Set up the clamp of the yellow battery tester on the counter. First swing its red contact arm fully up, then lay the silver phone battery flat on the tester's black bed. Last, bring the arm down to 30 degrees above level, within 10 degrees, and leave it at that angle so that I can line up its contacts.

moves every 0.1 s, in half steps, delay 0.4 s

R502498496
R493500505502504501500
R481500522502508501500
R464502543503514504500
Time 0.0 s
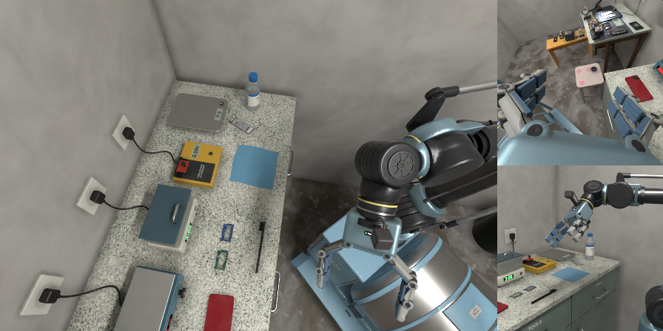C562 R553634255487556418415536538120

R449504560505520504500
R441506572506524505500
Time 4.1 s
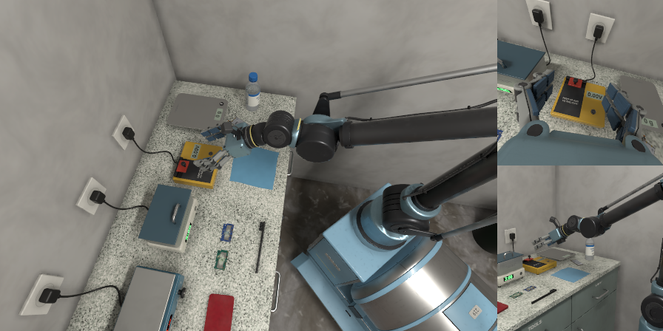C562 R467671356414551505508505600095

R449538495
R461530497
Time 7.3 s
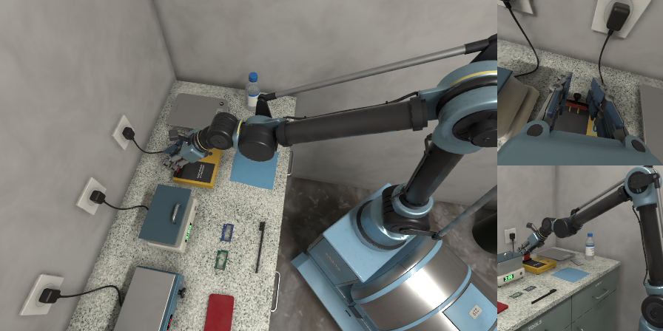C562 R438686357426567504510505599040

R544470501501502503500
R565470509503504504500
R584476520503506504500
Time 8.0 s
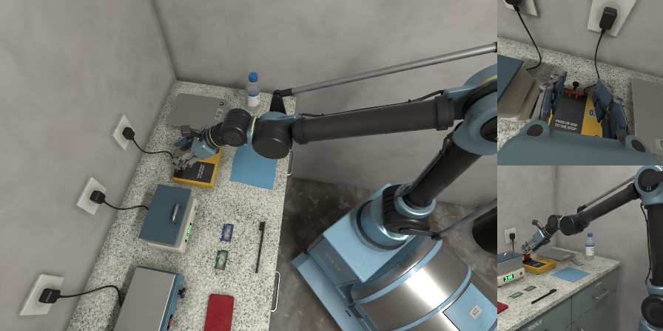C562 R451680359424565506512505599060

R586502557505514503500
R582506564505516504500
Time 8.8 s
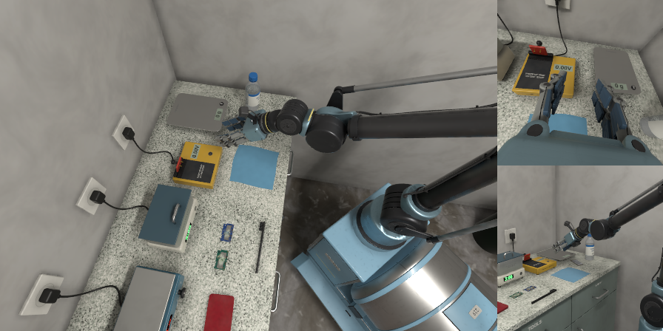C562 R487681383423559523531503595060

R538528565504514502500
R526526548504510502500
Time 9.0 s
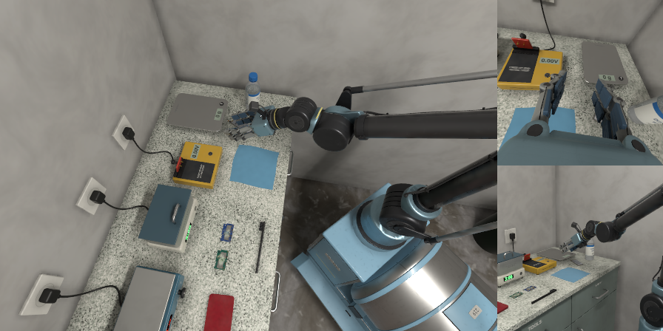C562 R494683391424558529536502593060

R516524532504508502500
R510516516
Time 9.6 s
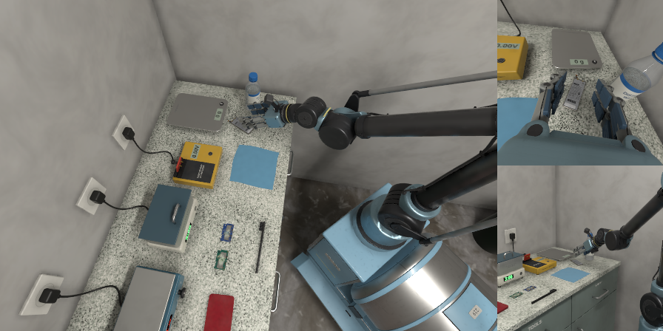C562 R503692407426555539547500588060

R492508498500500500491
R484522501500498500500
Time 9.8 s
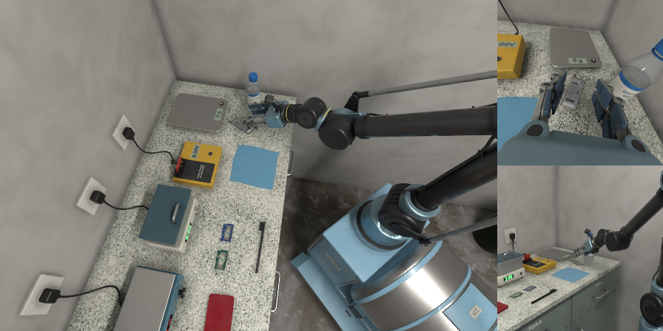C562 R503692407426555539547500588060

R476534504
R473540505500496500500
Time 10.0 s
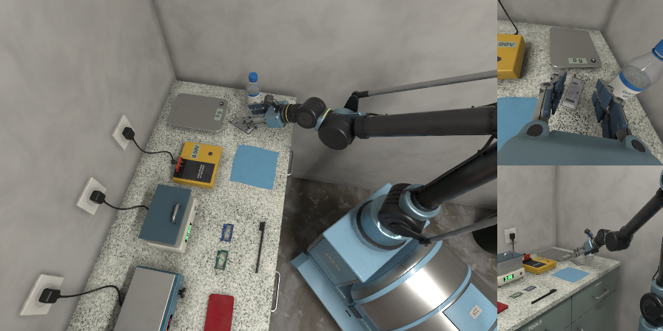C562 R503692407426555539547500588060

R479536503
R488526501
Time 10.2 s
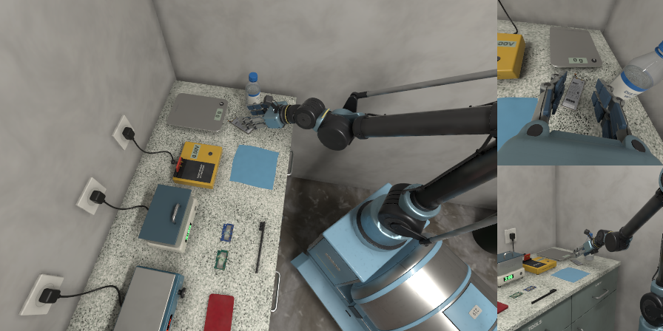C562 R501695407426555539546500589051

R496514500
R498506499
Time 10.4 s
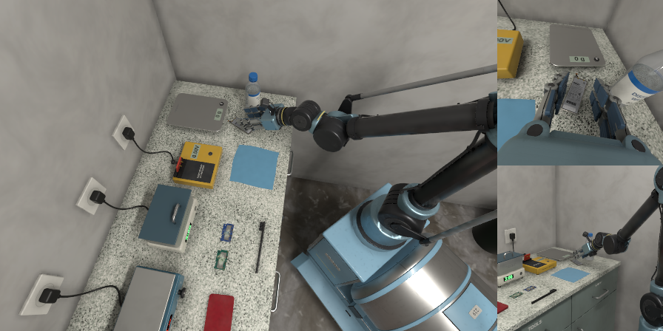C562 R498699408425555538545500589051

hold
R501498498501500498477
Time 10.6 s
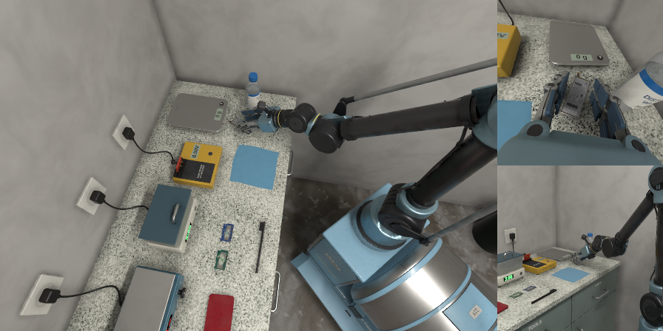C562 R497703408425555538545500589051

hold
hold
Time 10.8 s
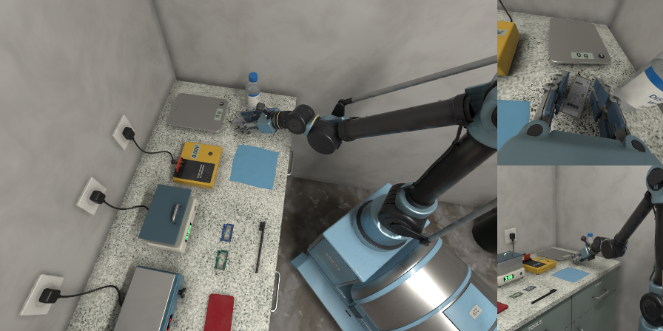C562 R497704409425555537545500589051

hold
hold
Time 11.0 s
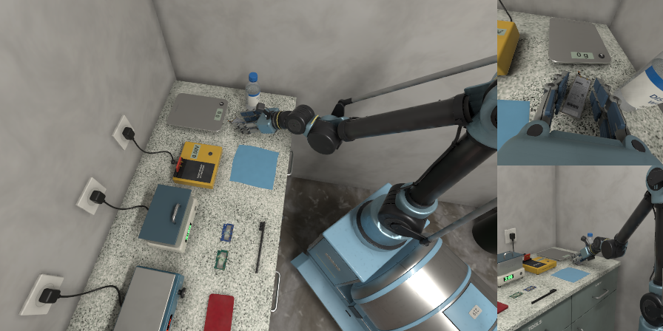C562 R497704409425555538545500589049

R501490498
R499478497
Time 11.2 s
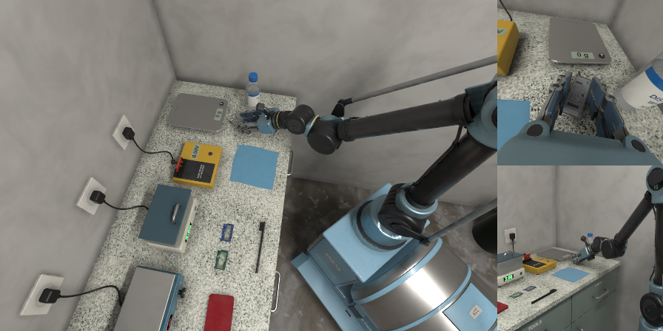C562 R497704409425555538545500589040

R499462493
R499450488
R496452485
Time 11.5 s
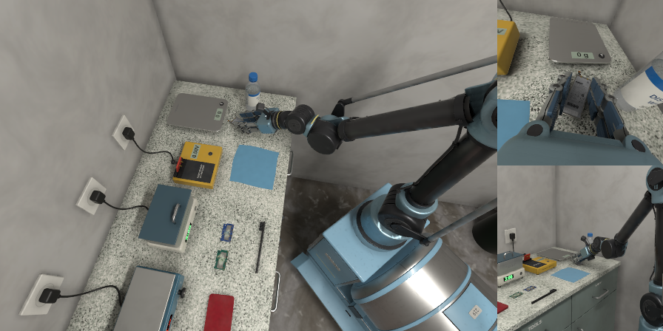C562 R497703409426555538545500589040

R496464485
R498480490499500502500
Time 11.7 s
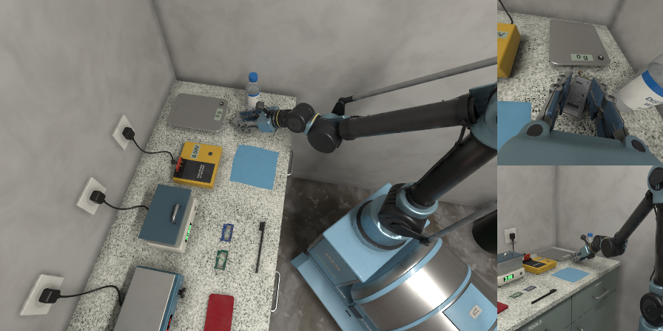C562 R496700408426556538545500589040

hold
hold
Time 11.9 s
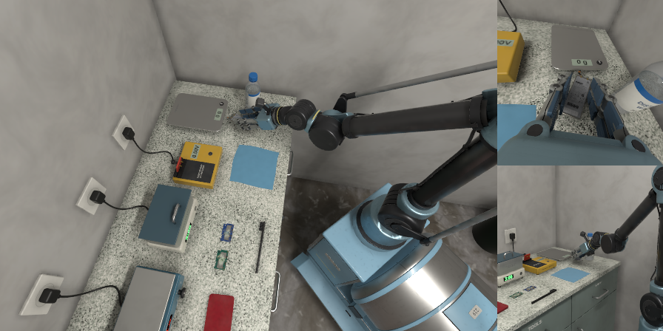C562 R496695407426556538545499589040

hold
R497490479500496500500
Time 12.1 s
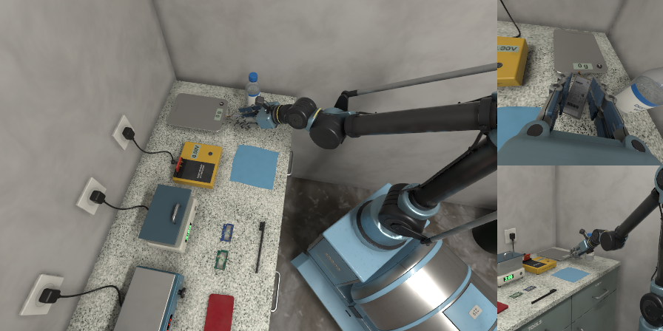C562 R496693406426556537545500589040

R492482456500492500500
R488476432500488500500
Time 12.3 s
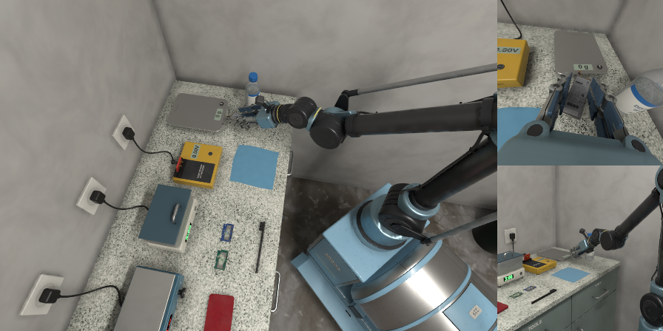C562 R496693406426555537545500589040

R483474416502484501500
R477476405502482501500
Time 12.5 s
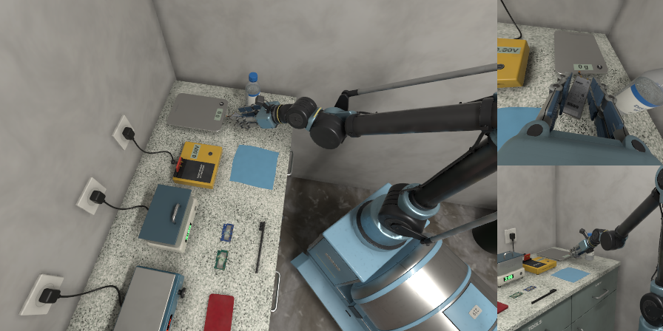C562 R495692405425555536544500590040

R472480402499480502500
R464484403497480501500
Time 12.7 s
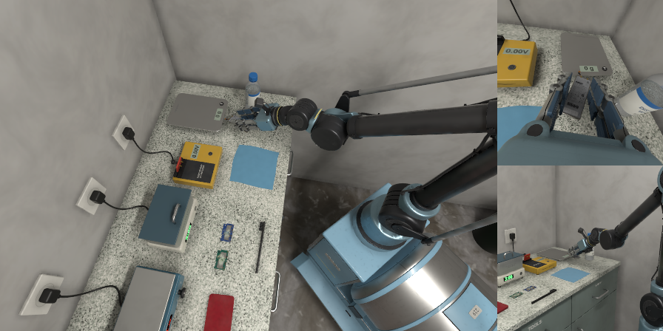C562 R494690398424556534540500591040

R459486405499480502500
R451490408500478500500
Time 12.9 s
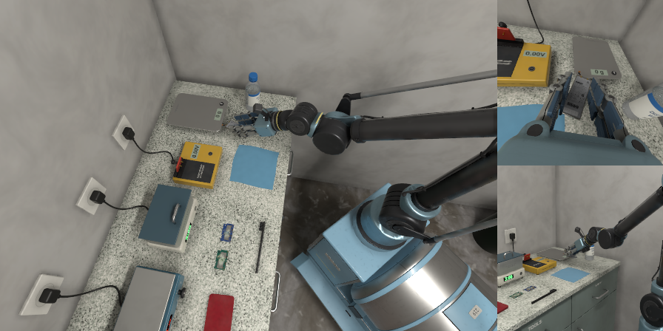C562 R492688388422555530535499594040

R443496411500478500500
R434502420497476501500
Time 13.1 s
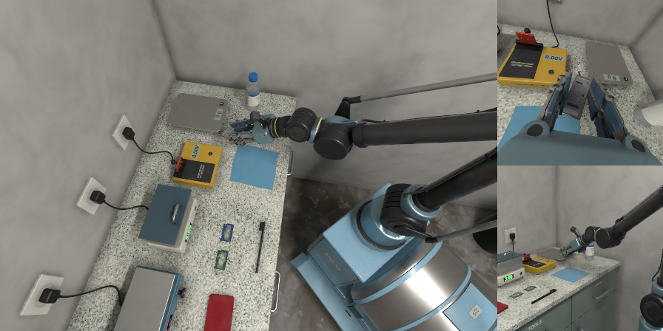C562 R488686378420555524528500596040

R430508429497474501500
R428516448500474500500
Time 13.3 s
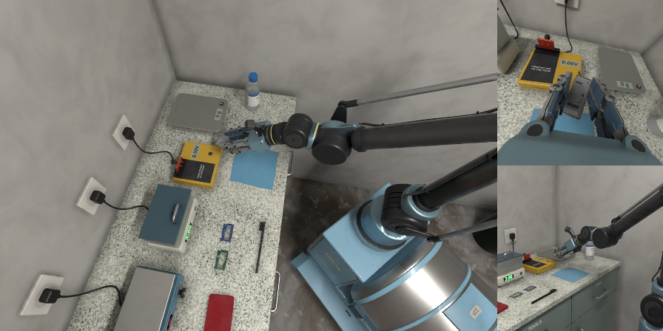C562 R483685369419555518522499598040

R432524465500478500500
R448528484
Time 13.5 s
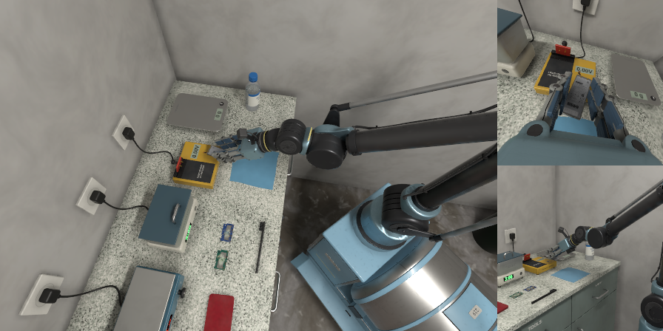C562 R476685360417555512514500599040

R467526495
R483518498
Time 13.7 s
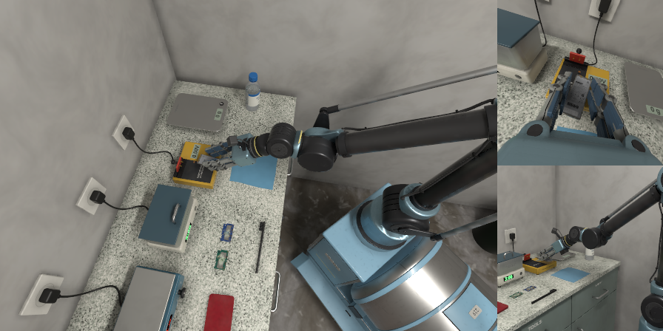C562 R469687354417555504505499600040

R494510499
hold
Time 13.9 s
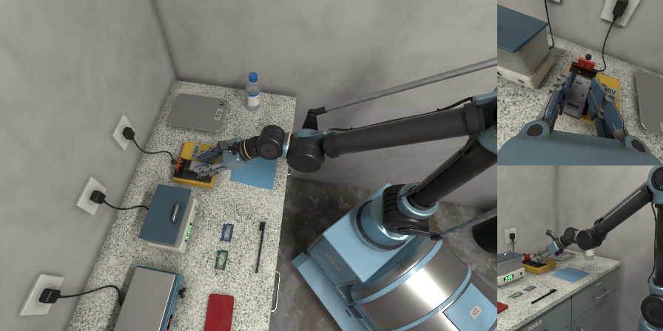C562 R463690353417555500499500600040

hold
R501498498500500500514
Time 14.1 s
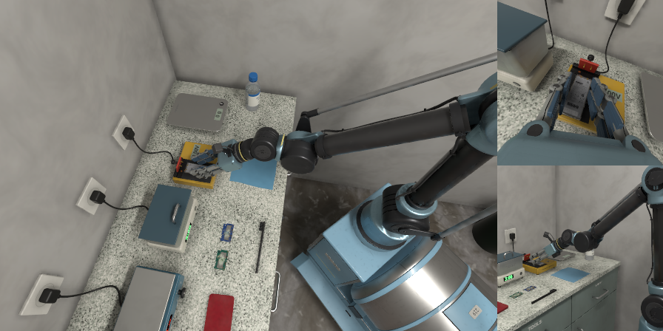C562 R460693353417555499499500600040

hold
hold
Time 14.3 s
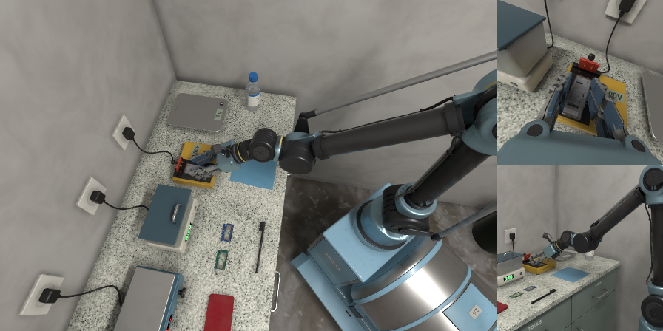C562 R460693353417555499499500600040

R501498498
R501496498
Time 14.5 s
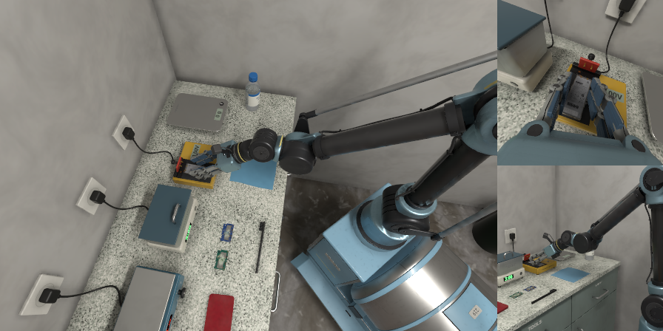C562 R460693353417555499499500600043

R499484497
R496468498
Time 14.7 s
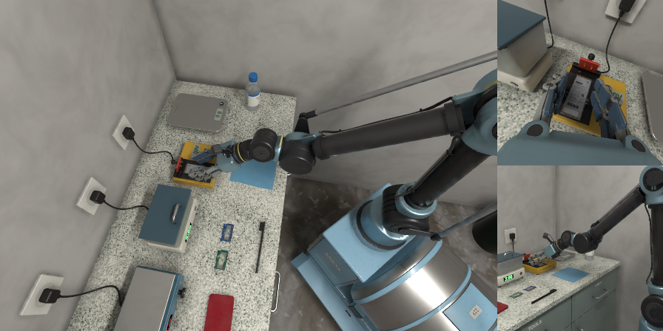C562 R460693353417555499499500600054

R484450501498502495500
R467442504495506491478
R444450506495508487500
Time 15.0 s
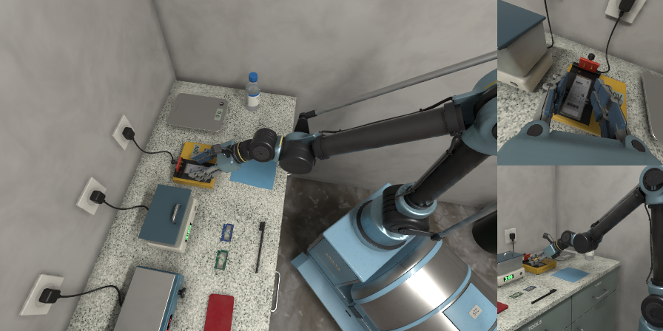C562 R460692353417555499499500600054

R429466508494510486500
R427490509494510486500
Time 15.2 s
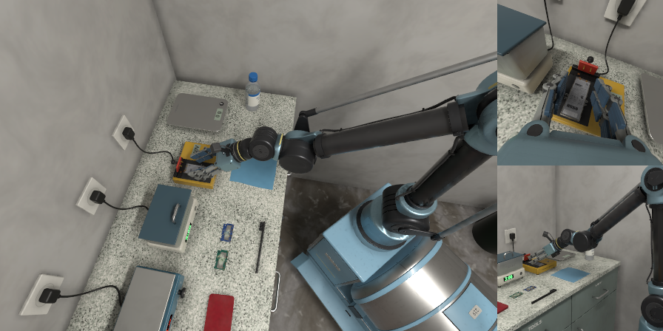C562 R460689353417556499499500600054

R438510508495508491500
R455522505497504496500
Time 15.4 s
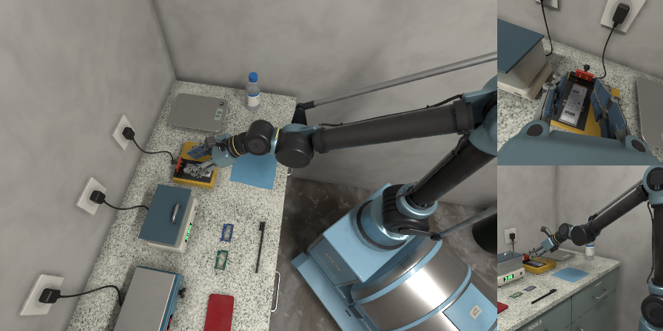C562 R455683354419559500502502600046

R472524502
R487516498
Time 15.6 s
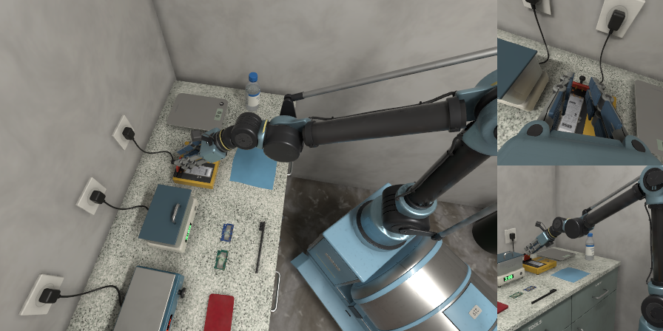C562 R447680355423564502506505600032

R496506498
R501500498
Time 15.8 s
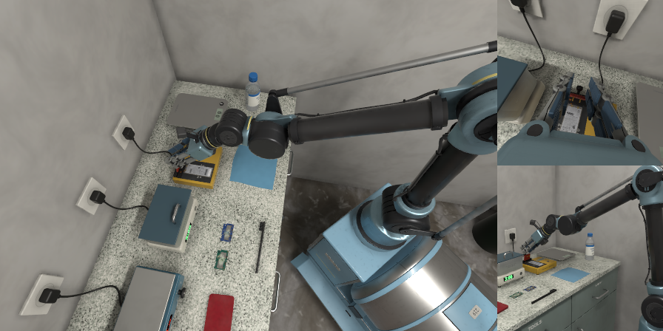C562 R441682356425567503509506599032

R501498498500500500482
R501498498
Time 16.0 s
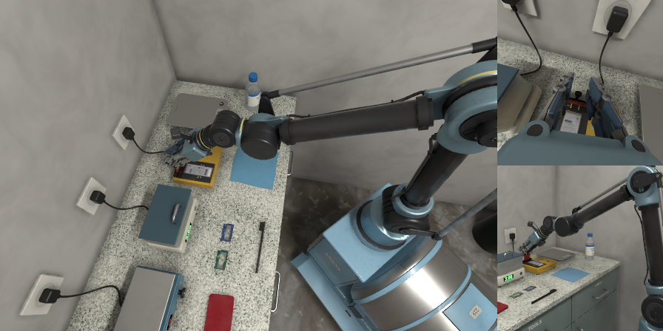C562 R438685356425567502509506599032

hold
hold
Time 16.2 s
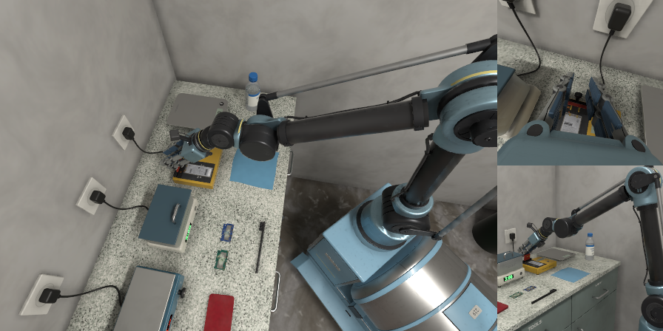C562 R438686356425566502509506599032

R504498497
R508494497501500503500
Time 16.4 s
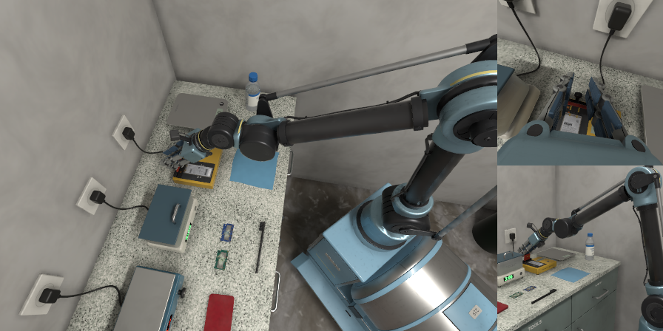C562 R438686356425566502509506599019

R515492496503500508500
R522492495503500512500
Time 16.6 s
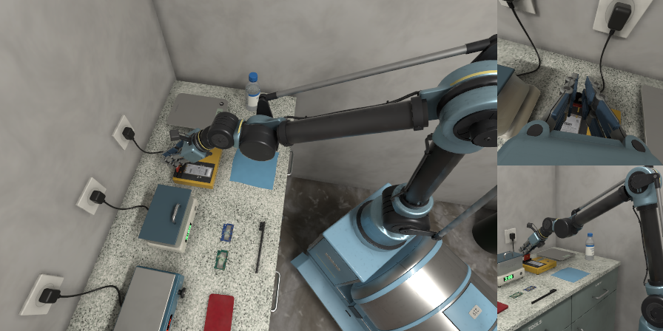C562 R438686356425566502509506599016

R527494495503500512500
R525496494502500510500
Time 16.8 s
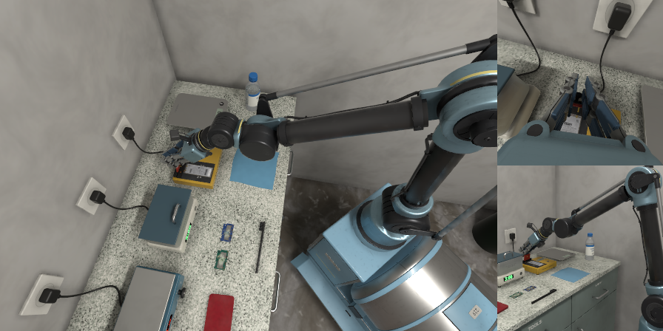C562 R439685356425566502509506599016

R520498494500500509500
R512498497
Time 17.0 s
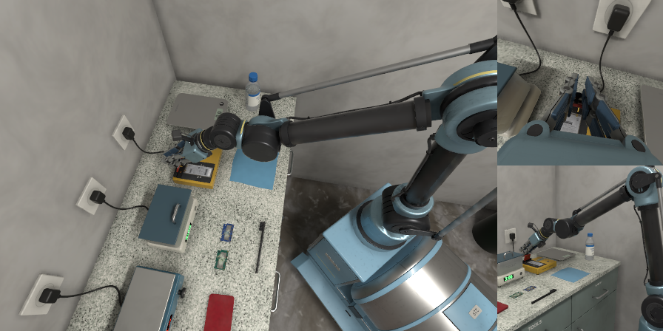C562 R440685356423563503508505599016

hold
hold
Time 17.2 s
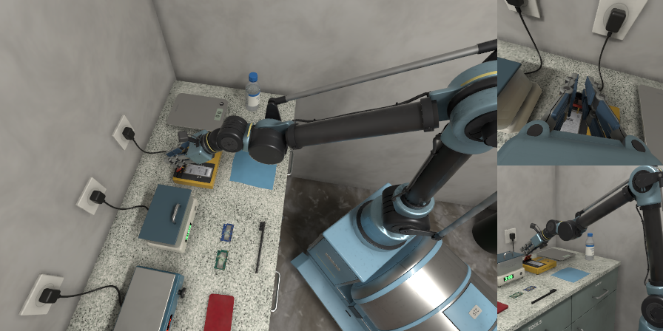C562 R443685355420559504508505600016

hold
R503496499502500501520
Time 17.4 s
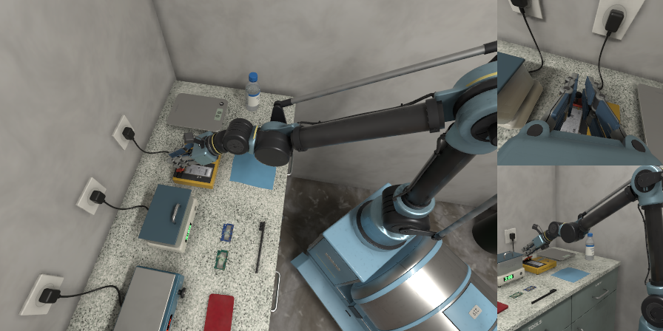C562 R444685355418557503508506600016

hold
hold
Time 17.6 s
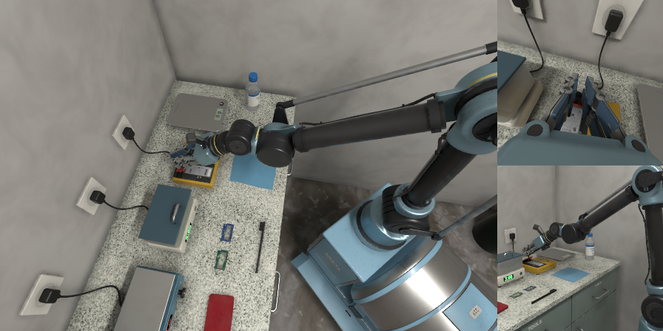C562 R445685355418557503508506600016

hold
R504488497500500500514
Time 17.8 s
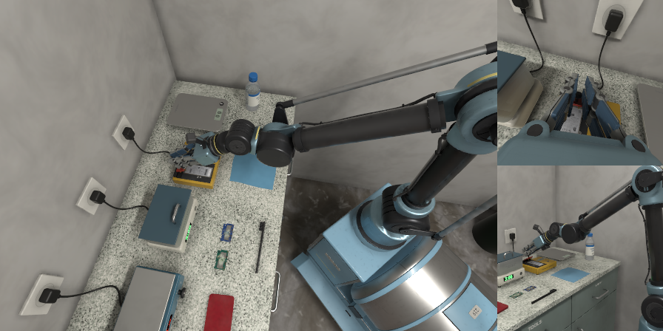C562 R445685355418557504508505600016

R512472497
R528454498500500500540
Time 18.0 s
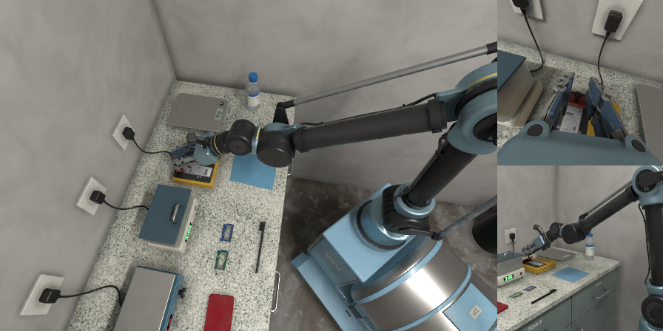C562 R445685355418557504508505600036

R545438499500500500540
R560432500500500500539
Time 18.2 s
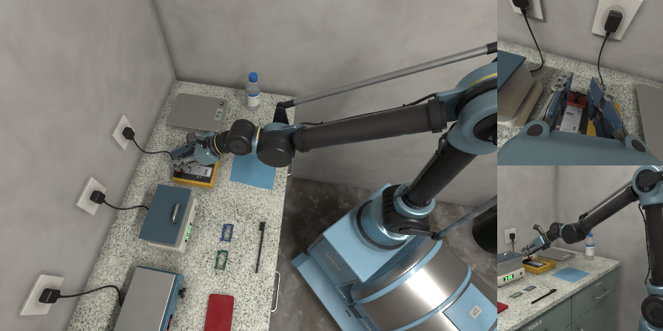C562 R445684355418557504508505600046

R567438499
R561452498
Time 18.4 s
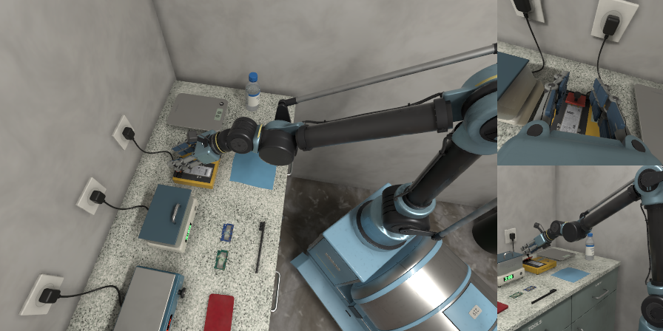C562 R449678355418557504508505600072

R549464499
R531476499
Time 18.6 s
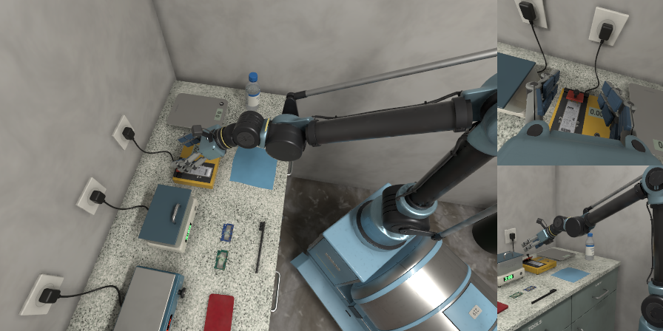C562 R454673356418557503508505600099

R514488498
hold
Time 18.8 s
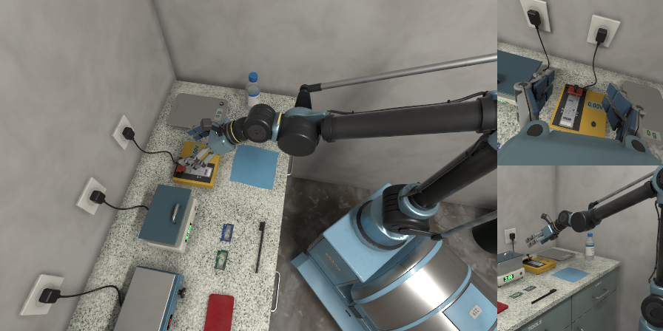C562 R461667356418557503508505600100

hold
hold
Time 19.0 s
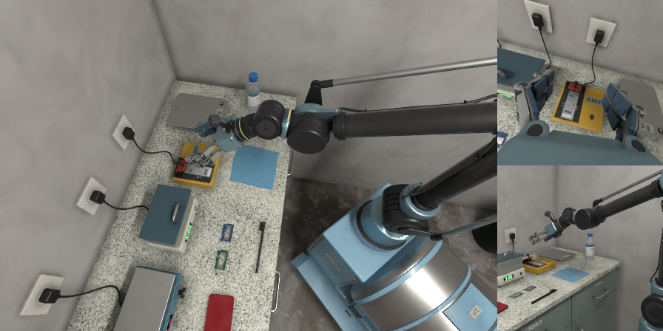C562 R464665356418557503508505600100

hold
hold
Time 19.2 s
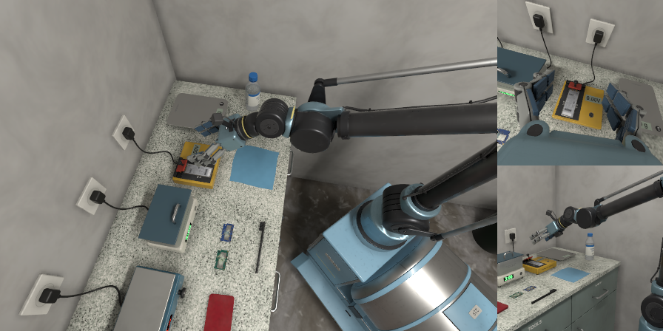C562 R465665356418557503508505600100

hold
hold
